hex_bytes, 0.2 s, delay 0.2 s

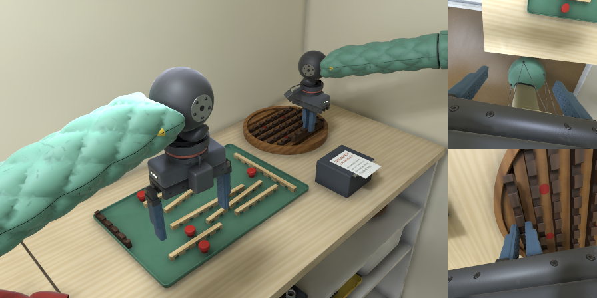R 246 709 1221, 0 100 0, -68 0 73, 11. L -68 471 538, 0 100 0, 81 0 59, 110. Camera 769, -2 54 84, 100 4 0

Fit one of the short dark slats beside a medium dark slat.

7FB805837800800800FEE800800800800800800000
